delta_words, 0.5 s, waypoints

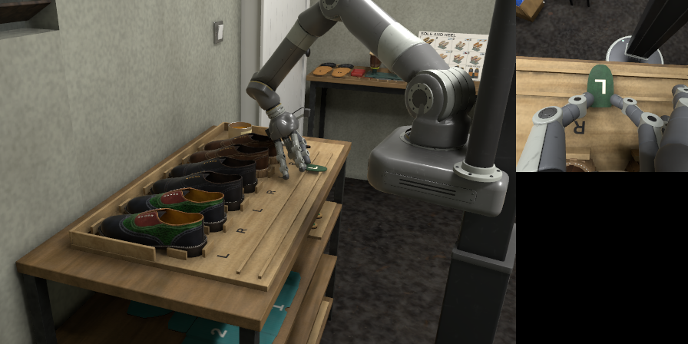R 162 594 1521, 52 84 -18, -32 0 -95, 28, tips 0 -27 176, 30 118 162, 0 25 178, -30 117 163. Base. Camera 641, 1 39 92, 100 -2 0

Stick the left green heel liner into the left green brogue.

R left 3 up 22 near 6 tipaway 0 close 15t500502499i500495504m500496499r500496502 B500500500
